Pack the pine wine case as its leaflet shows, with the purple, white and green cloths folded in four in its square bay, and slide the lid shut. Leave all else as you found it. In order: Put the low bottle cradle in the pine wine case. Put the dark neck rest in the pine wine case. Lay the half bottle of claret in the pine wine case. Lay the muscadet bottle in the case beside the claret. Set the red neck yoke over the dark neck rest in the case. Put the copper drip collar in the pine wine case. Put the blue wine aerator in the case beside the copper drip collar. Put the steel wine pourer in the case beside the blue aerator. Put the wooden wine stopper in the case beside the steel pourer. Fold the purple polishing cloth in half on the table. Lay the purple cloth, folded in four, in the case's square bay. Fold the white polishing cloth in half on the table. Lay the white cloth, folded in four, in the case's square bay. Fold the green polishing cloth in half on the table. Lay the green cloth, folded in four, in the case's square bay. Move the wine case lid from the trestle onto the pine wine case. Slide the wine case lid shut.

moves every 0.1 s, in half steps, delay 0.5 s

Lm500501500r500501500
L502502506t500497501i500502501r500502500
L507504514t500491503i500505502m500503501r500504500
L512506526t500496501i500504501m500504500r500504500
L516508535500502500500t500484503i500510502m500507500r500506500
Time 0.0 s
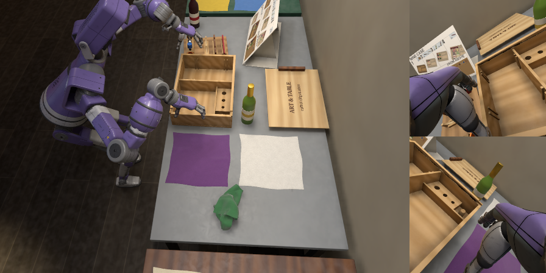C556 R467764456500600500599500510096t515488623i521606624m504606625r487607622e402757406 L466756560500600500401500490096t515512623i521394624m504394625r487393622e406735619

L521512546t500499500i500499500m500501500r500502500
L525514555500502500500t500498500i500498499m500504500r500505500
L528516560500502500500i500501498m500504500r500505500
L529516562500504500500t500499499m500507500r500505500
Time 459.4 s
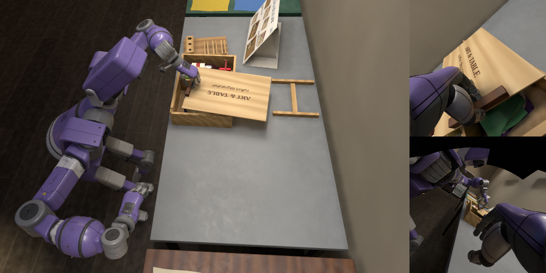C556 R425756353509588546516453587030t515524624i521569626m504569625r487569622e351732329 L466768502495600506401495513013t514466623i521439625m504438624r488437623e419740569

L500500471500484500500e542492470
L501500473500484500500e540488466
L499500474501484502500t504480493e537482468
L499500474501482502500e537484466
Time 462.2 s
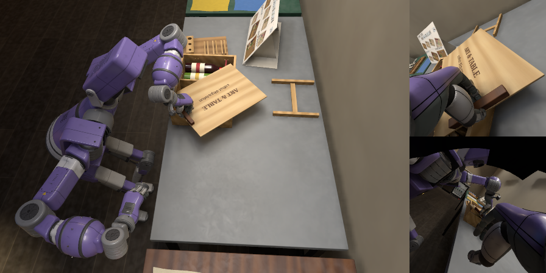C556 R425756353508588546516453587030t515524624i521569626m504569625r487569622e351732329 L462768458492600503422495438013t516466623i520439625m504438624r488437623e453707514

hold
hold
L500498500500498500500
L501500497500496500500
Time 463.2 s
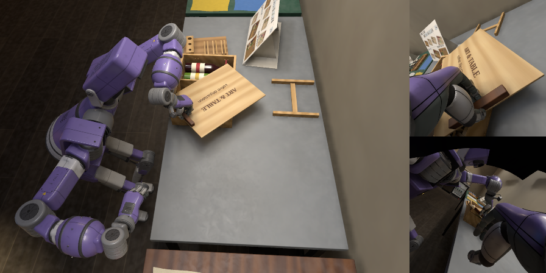C556 R425756353508588546516453587030t515524624i521569626m504569625r487569622e351732329 L462768457492600503424495435013t516466623i520439625m504438624r488437623e453706512

L500502486501484497500
L500502486501484497500
L502502489499484498500t507480492i500509497
L503500491499482498500
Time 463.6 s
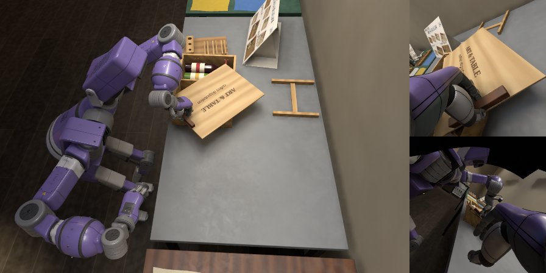C556 R425756353509588546516453587030t515524624i521569626m504569625r487569622e351732329 L462769455492600502429496430013t515466623i520439625m504438624r488437623e453704508

L505500489500482500500
L508500490500484500500
L509500492500484500500
L509500492500484500500
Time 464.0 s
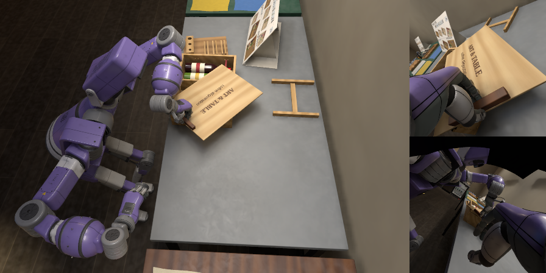C556 R425756353508588546516453587030t515524624i521569626m504569625r487569622e351732329 L462769452494600501437497422014t515467623i520439624m504437624r488435623e453703503

L509500492500484500500
L509500492500484500500
L510500493499484498500t508479492i499508497r500506498
L512498492501484497500
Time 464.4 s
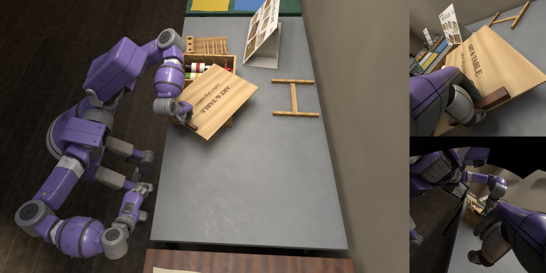C556 R425756353508588546516453587030t515524624i521569626m504569625r487569622e351732329 L464770449494600501447497415014t515467623i521440624m504437624r488436623e453704499

L513498494500484500500
L514500493500484500500
L516500494500484500500e496496483
L516500494500484500500e493490483
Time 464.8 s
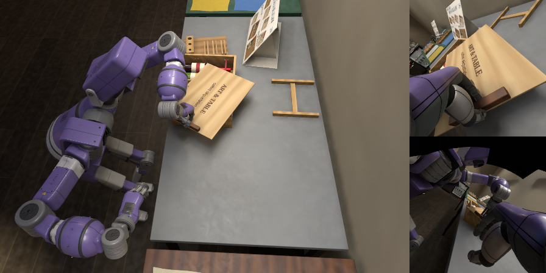C556 R425756353508588546516453587030t515524624i521569626m504569625r487569622e351732329 L466770448494600500456497410014t516467623i521440624m504437624r488436623e454705497

L517500493500484500500e494492484
L518498495500484500500e495494482
L518498495500486500500
L516500494499488498500
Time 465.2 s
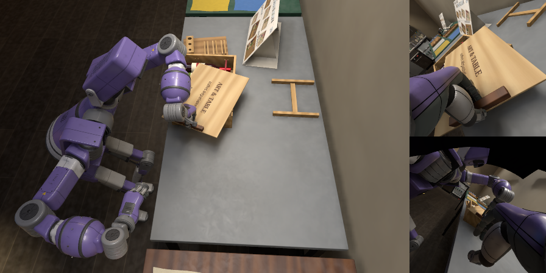C556 R425756353508588546516453587030t515524624i521569626m504569625r487569622e351732329 L469770446494600500467498406014t517467623i520440624m504438624r488436623e454705493

L511500498500488500500
L509498499500490500500
L508500497500492500500
L506500498
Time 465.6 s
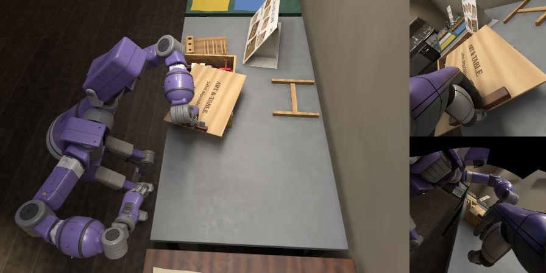C556 R425756353508588546516453587030t515524624i521569626m504569625r487569622e351732329 L473770445494600499478498403014t517467623i520439624m504438624r488436623e453704490

hold
hold
hold
L499500498500496500500t505479492i500507498r500504499
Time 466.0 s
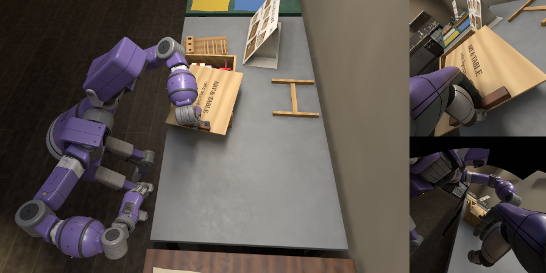C556 R425756353508588546516453587030t515524624i521569626m504569625r487569622e351732329 L475770444494600498483497401014t517467623i520440624m504438624r488436623e453705489

hold
L502500499500496500500
L503500498500496500500
L502500496500494500500
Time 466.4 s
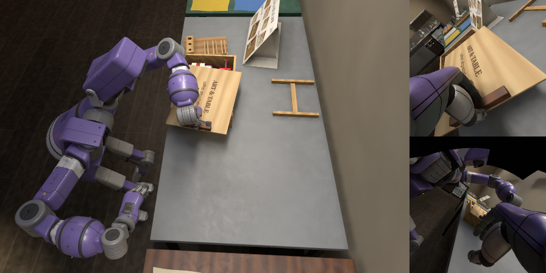C556 R425756353508588546516453587030t515524624i521569626m504569625r487569622e351732329 L476770444494600498483497401014t517467623i520439624m504438624r488437623e453705488

L504500495500494500500
L504498495500494500500
L504498495500492500500
L506500494500492500500
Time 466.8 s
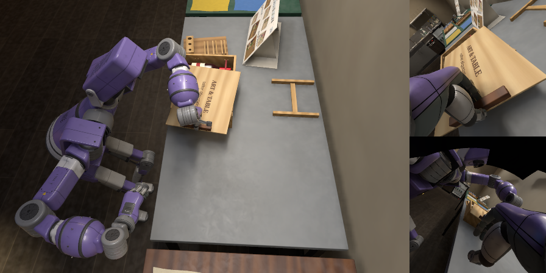C556 R425756353508588546516453587030t515524624i521569626m504569625r487569622e351732329 L476770444494600498486497401014t517467623i520439625m504438624r488436623e453706488

L506500494500492500500
L504498495500492500500e497496488
L504500495500492500500e495494489
L506500494500492500500e499504491
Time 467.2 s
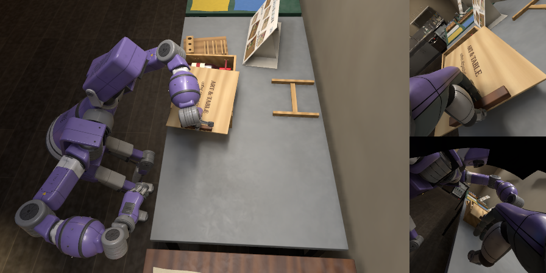C556 R425756353508588546516453587030t515524624i521569626m504569625r487569622e351732329 L477770442494600498490498400014t517467623i520439625m504438624r488436623e453706486

L504500495500492500500e504512495
L502498496500494500500
L503498498500494500500t504479492r500506498
hold
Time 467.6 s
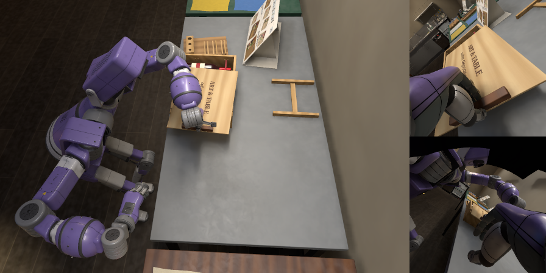C556 R425756353509588546516453587030t515524624i521569626m504569625r487569622e351732329 L478770441494600498494498400014t517467623i520439625m504437624r488436623e453706484

Le506510501
L499498498
hold
L500498500500498500500
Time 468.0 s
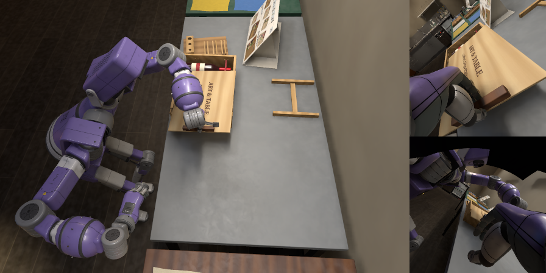C556 R425756353508588546516453587030t515524624i521569626m504569625r487569622e351732329 L479770440495600498499498400014t517467623i520439625m504437624r487436623e453708483

hold
L500500500500500500500t503484494i500506498m500505498r500505499
Lt501495498i500502499m500502499r500502500
Lt500501500i500499500m500499500r500499500
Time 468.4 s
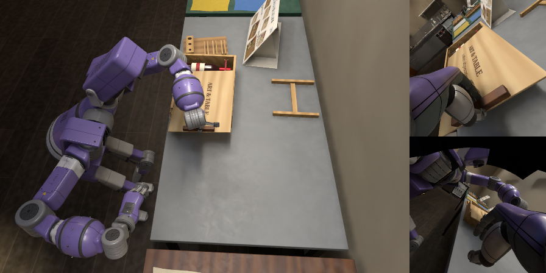C556 R425756353508588546516453587030t515524624i521569626m504569625r487569622e351732329 L479770440495600498499498400014t517467623i520439625m504437624r487436623e454709483

Lt500501500i500499500m500499500r500498500
Lt500501500i500498500m500498500r500498499
Lt500501500i500497500m500497500r500497500
Lt500502500
Lm500499500
Lt500503500i500498500m500499500r500497500
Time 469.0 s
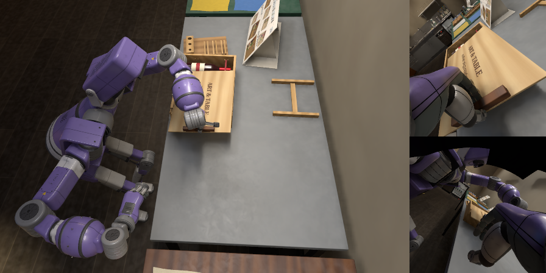C556 R425756353508588546516453587030t515524624i521569626m504569625r487569622e351732329 L479770440495600498499498400017t517469624i521438625m504436625r487435623e454709483

Lt500507500i500494500m500495500r500493499
Lt499507501i500494501r500494499
Li500495501m500495501r500497499
Lt499504501i500497501m500497501r500499499
L500498500t499504500i500496500m500496501r500498499
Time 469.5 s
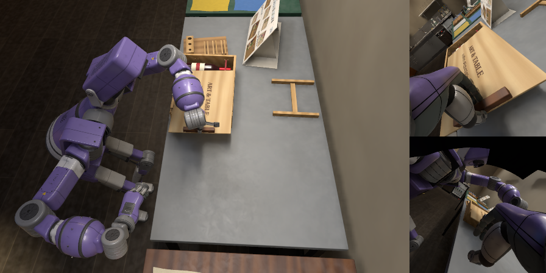C556 R425756353508588546516453587030t515524624i521569626m504569625r487569622e351732329 L479770440495600498499498400022t516471624i521435625m504434625r487432623e454709483

L500494500m500497500
L499486503e493484500
L500478507e489476505
L500474514501502497500e487470509
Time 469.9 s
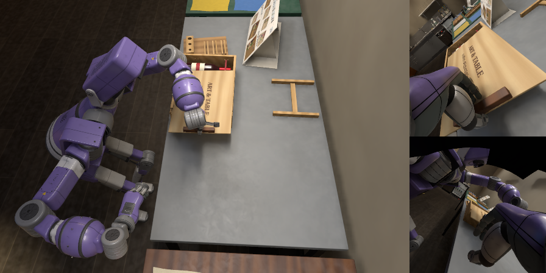C556 R425756353508588546516453587030t515524624i521569626m504569625r487569622e351732329 L479770440495600498499498400035t516478624i521429626m504428625r487426622e454709483

L502472521502506496500
L505470526503510493500
L509470532503516493500t500499500i500501500m500501500r500501500
L515478538501524494500
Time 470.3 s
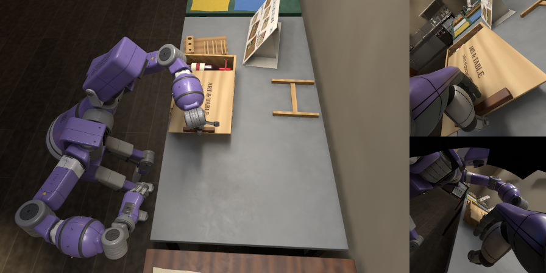C556 R425756353509588546516453587030t515524624i521569626m504569625r487569622e351732329 L479768441495600498499498400041t515481624i521425625m504425625r487424621e453706483

L521488539501530497500t500498500i500502500m500502500r500502500
L524492537500532500500t500495500i500503500
L524494537501532502500t500498500i500502500m500502500r500502500
R503500505 L524496537500532500500t500494499i500504499
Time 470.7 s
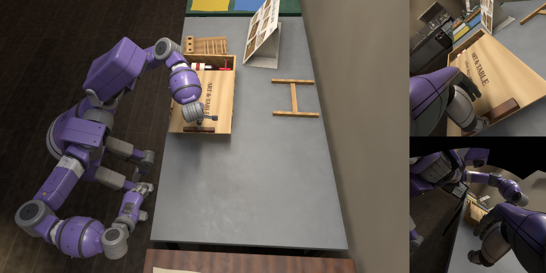C556 R425756353508588546516453587030t515524624i521569626m504569625r487569622e351732329 L480761447499600499491499400042t515481624i521425625m504425625r487424621e451700489

R508500512498500501500m500501500r500501500 L524494537502530499500t500499500i500501500m500502500r500502500e492492546
R513500520496500501500 L526494536500532500500t500497500i500502500m500501500e491492547
R517500525496500501500t500499500i500501500 L526496536500532500500t500501500m500502500r500502500
R519500533496498501500 L524496537500532500500t500496500i500502500
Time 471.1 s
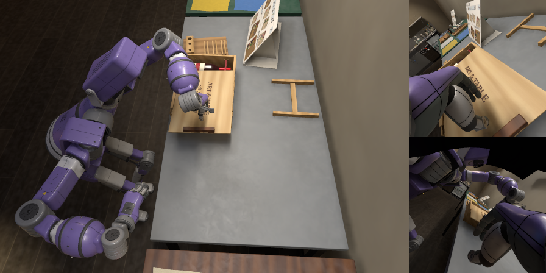C556 R425756353509588546516453587030t515524624i521569626m504569625r487569622e351732329 L485758455500600500468500405035t515478624i521428625m504427625r487426621e450699499

R523500538496498501500r500501500 L524494537500532500500t500501500i500501500m500502500r500502500
R527498540494500502500 L524494537499532498500t500496500i500502500m500501500
R527500540493500500500t500499500m500501500 L522496536499530498500t500501500i501500500
R524500539494500499500 L516498535500530500500m500501500e494526559
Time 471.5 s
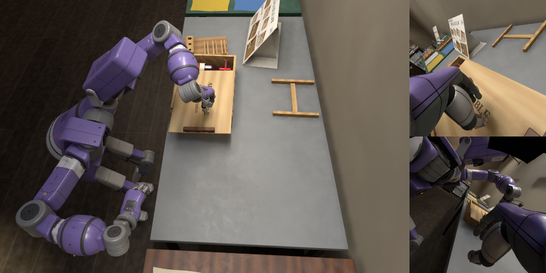C556 R427756357508589544516455588031t515524624i521570626m504570625r487570622e353732328 L491757463500600500446500416031t515475624i521430625m504429625r487428621e449698510

R524500539496500501500i500501500 L512498536500532500500t500501500m499500500r500501500e497540564
R527498540494500502500 L510500537500532500500i500501500m500501500e494542564
R527500540494498502500t501499501i500501500m500501500r500501499 L512500536500532500500t500501500i499500500r500502500e489540563
R525500538496498501500 L512502536500532500500t500495499i499503499m500502499e489542555
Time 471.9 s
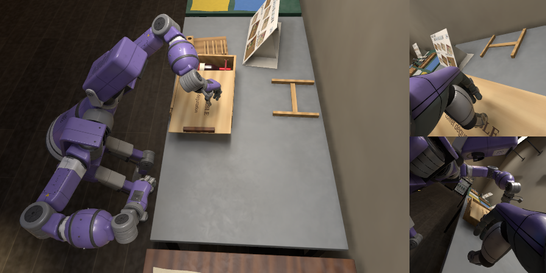C556 R432756364507591541516459590032t515524624i521570626m504570625r487571622e357733327 L495756470500600500430500429028t515474624i521432625m504430625r487430621e446699522

R524500537494500499500t500499500r500501500 L511502534500528500500t500499500i500501500m500501500e487540549
R514498524 L506500520500518500500t500494499i500503500m500501500e491524530
L502500506t501489498i500506499m500503500
R499500498500500500500 Lt500502500i500499500m500500501
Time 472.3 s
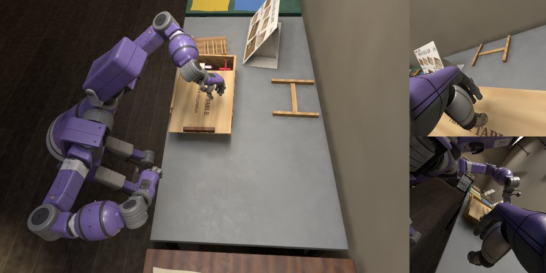C556 R437756373506593536516463592033t514523624i521571626m504571625r487571622e364735326 L498756478500600500415500448028t515475624i521432625m504431625r487431621e445708535

Lt500505501m500499500
hold
hold
hold
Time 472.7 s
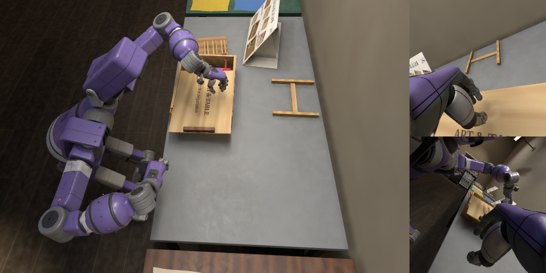C556 R441756379506594533515466593035t515522624i521571626m504572625r487572622e369737325 L500756483500600500407500464023t515471624i521434625m504432625r487432621e443713542

L501500502
hold
hold
hold
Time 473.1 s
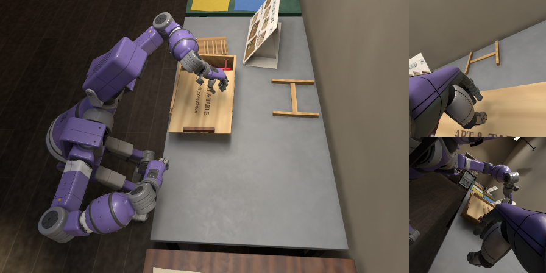C556 R441756379506594533515466593035t515522624i521571626m504572625r487572622e369737325 L500756483500600500407500463026t515473624i521433625m504432625r487432621e443713542

R511500517497500499500i500501500 L504500514500512500500t500498500
R522500533496500501500m500501500r500501500 L510500529500526500500t500493499i500503500m500501500r500501500
R526498543494498502500 L511500538500532500500t500498500i500501500
R526500543494498502500t500499500i500501500 L511500538500534500500t500493498i500504499m500502499
R527500540494500502500 L512500536500532500500t500503500i500500501m500501500
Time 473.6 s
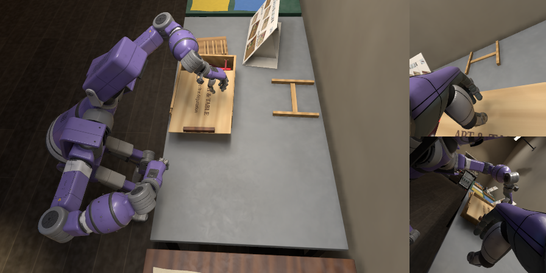C556 R441756379506594533515466593035t515522624i521571626m504572625r487572622e369737325 L500756484500600500407500464026t515474624i521432625m504432625r487432621e443713542

R525500538494500502500m501501500r500501500 L512502536500532500500t500503501i500500501m500501501r500501500
R525500538494500499500 L512500536500532500500t500500501i499500500m500500501
R525500541494500499500t500499500i500501500 L510500537498532501500t500501501i500501500m500501500
R525498541494500502500 L510500537500532500500
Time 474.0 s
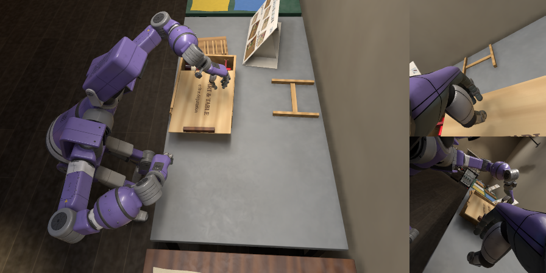C556 R446756387505595529515470594036t515521624i521573626m503573625r487573622e378740325 L502756491500600500401500485021t515469624i521434625m504433625r487433621e438717551

R525500538494498502500t500499500m500501500r500501500 L512500536499530498500t499500500r500501500
R525500538494498499500 L511500534500532500500t500501500m500501500e479512519
R524500539494500499500t500499500i500501500e549498516 L507502536500532500500e482510517
R524500539494500502500e548494518 L503500537500532500500m500501500e481510515
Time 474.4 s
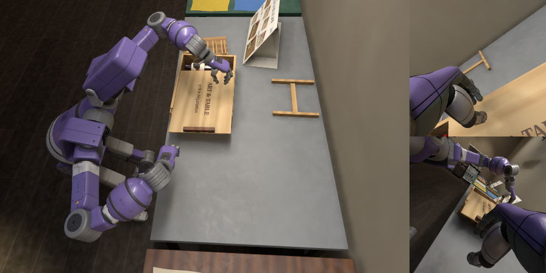C556 R452756396504597524515475596038t515521624i521573626m504574625r487574622e390743326 L505756499500600500401500512021t515470624i521435625m504434625r487434621e432722558

R527500540494500502500 L496500537500532500500
R525502541493500500500 L492500534500532500500
R524502539494498499500 L490500535500532500500
R522502541494498499500 L488500537500532500500
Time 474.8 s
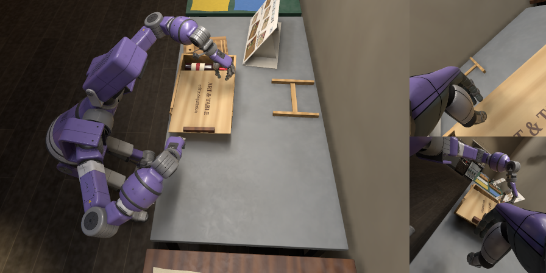C556 R457756403503598520514479597039t515520624i521574626m504574626r487575622e402744329 L507756506500600500405500532021t515471624i521435626m504435625r487435621e428725562

R522504541494500499500t500499500m500501500r500501500 L488500537500532500500
R520508542494500499500 L488500537500532500500
R520508542493498500500 L488500537500532500500
R520510542492498498500 L490502535501532502500
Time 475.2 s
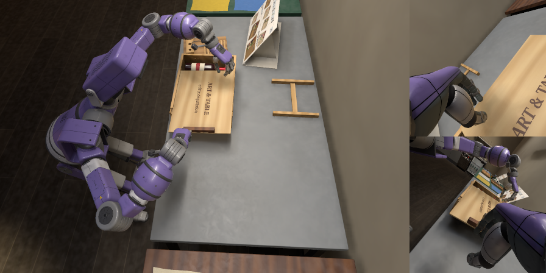C556 R463756412502599515513484598040t515519624i521575626m504574626r487575622e413743335 L505756514500600500416501554021t515471624i521435626m504435625r487435621e424728565

R519510543493500497500 L490500535501532502500
R518512541493500497500e534492530 L489500534500532500500
R518512541493498497500e532490529 L490500535500532500500e505496497
R518512541494498499500e531492532 L490500535500532500500
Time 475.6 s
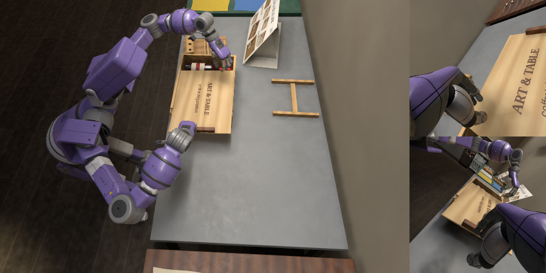C556 R467758421502599510512489599041t514519624i521575626m504575626r487576622e423743341 L503756522500600499432501573021t515471624i521435626m504435625r487435621e422730566

R517512539494498499500 L489500534502530499500
R514512536493498497500 L491502530503526501500
R513508530 L493500526501522502500
R507506522497500499500 L495500518500518500500
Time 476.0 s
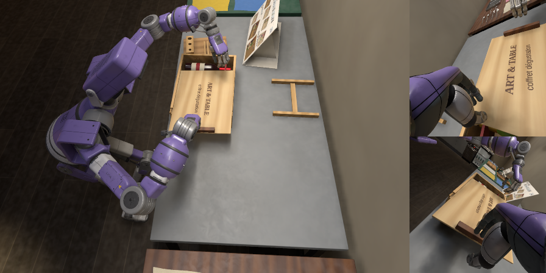C556 R472761430504600505512495599041t514519624i521575626m504575626r487576622e431741348 L500756530500600499451501587021t515471624i521435626m504435625r487435621e423731566

R506504516497500499500 L496500512500512500500
L497500507
R501500502 L499500503
hold
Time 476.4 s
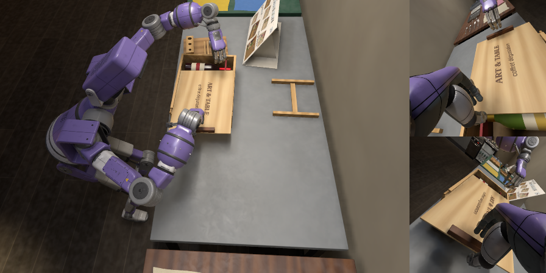C556 R475763438505600501510499599041t514519624i521575626m504575626r487576622e436740354 L499756536500600500470500595021t515471624i521435626m504435625r487435621e425730565

hold
R500504500
R500506500m500499500r500499500
R500508500
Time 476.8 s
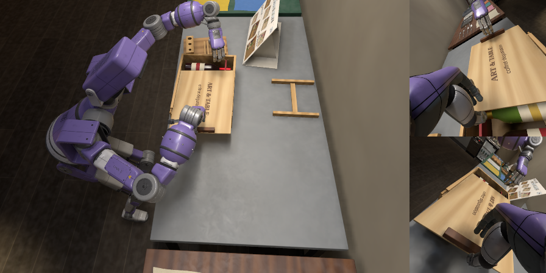C556 R476763440505600499510500599041t514519624i521575626m504575626r487576622e438740356 L498756538500600500475500597021t515471624i521435626m504435625r487435621e426730564

R500512500i500499500r500498500
R500516500t501505499i500496499m500499499
R501518502t501502500i500498500m500498500
R501518502t501505500i500497500m500498500
R500518500t500500501i500501500r500499500
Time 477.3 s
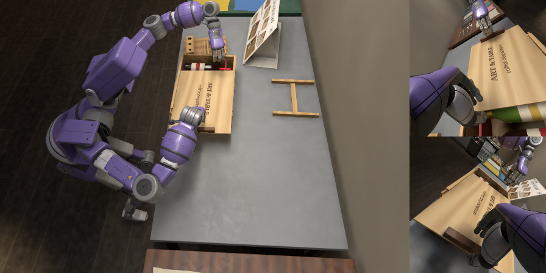C556 R476764440505600499510500599041t514519624i521575626m504575626r487575622e438741356 L498756538500600500475500597021t515471624i521435626m504435625r487435621e426730564

R500516500t500503500i500498500
R500512500t500498500i500501500
R500508500
R500506500
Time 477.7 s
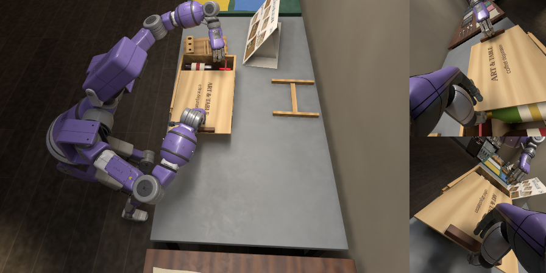C556 R476768440505600500510500599036t515522624i521572625m504573625r487574622e438743356 L498756538500600500475500597021t515471624i521435626m504435625r487435621e426730564

R500504500
hold
hold
R500500500500498500500t500502500i500497500m500497500r500497500
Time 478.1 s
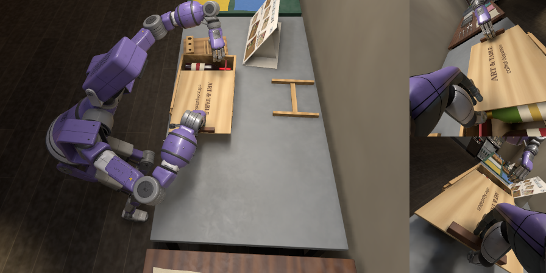C556 R476771440505600499510500599035t515522624i521572625m504572625r487573622e437744356 L498756538500600500475500597021t515471624i521435626m504435625r487435621e426730564

R500500500500496500500i500498500m500499500r500494500
R500500500500494500500t500509499i500494499m500497499r500494500
R500500500500494500500t500504500i500496500m500496500
R500500500500492500500t500503500i500495500m500495500r500495500
R500500500500492500500t500502501i500497501r500494500
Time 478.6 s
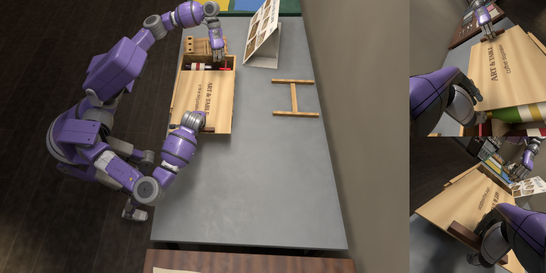C556 R476771440505600499510500599037t515521624i521573625m504572625r487573622e437745356 L498756538500600500475500597021t515471624i521435626m504435625r487435621e426730564

R500500500500494500500i500498500m500495500r500494500
R500500500500496500500t500504500i500501500m500495500r500499500
R500500500500496500500t500505500i500501500m500495500
Rt500505500i500501500m499500500
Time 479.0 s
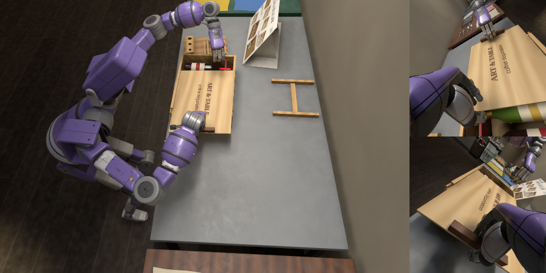C556 R476771440505600500506500600026t515527624i521567625m504568625r487567622e438745356 L498756538500600500475500597021t515471624i521435626m504435625r487435621e426730564

Rt500504500
Rt500505500
Rt500501500i500498500m500499500r500499499
Rt500509497i500494499m501496499r500498499
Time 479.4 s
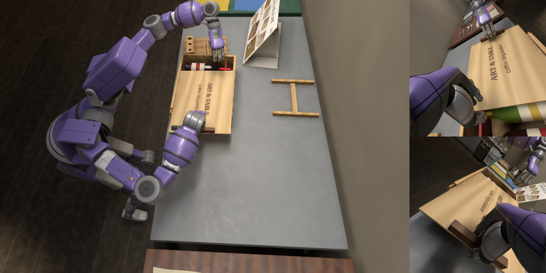C556 R476771440505600500501500600020t515529624i521566626m504563626r487562622e438745357 L498756538500600500475500597021t515471624i521435626m504435625r487435621e426730564

R502500499t501517494i499489497m501494498r500497499
R501500494t502522491i499487496m500492497
R498500489
R496500483m500492497r501497499
R497500478500498500500i500487496e489494483
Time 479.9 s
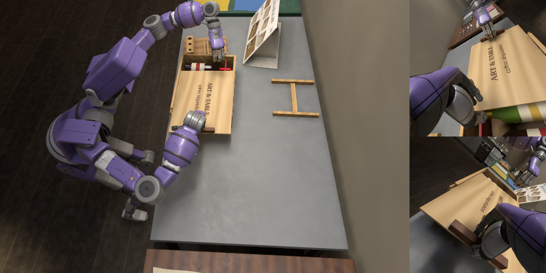C556 R476771440505600500500500600016t515534625i521566626m504564626r487563622e438745357 L498756538500600500475500597021t515471624i521435626m504435625r487435621e426730564

R497500471
R497500466
R495500460500498500500
R495500456
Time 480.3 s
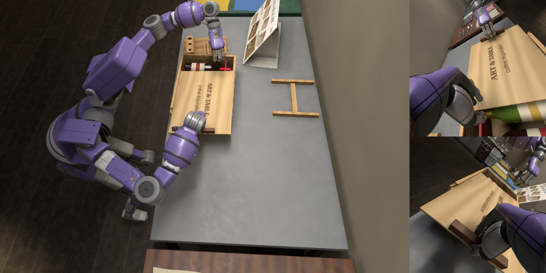C556 R476771438505600500500500600012t515536624i521564625m503563625r487562621e437746356 L498756538500600500475500597021t515471624i521435626m504435625r487435621e426730564

R493500454500498500500
R494500451
R495500453
R493500454498498501500
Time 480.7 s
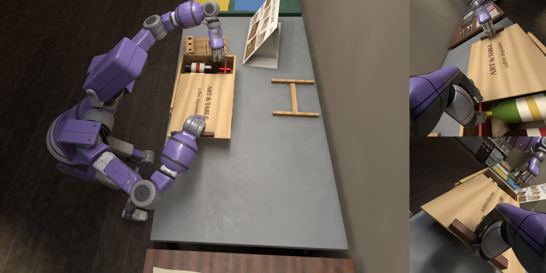C556 R475772431505600501499500600012t516536624i521564625m504563625r488561621e433746351 L498756538500600500475500597021t515471624i521435626m504435625r487435621e426730564

R495500456
R495500453e474494479
R495500456500500500500e470494477
R493500454
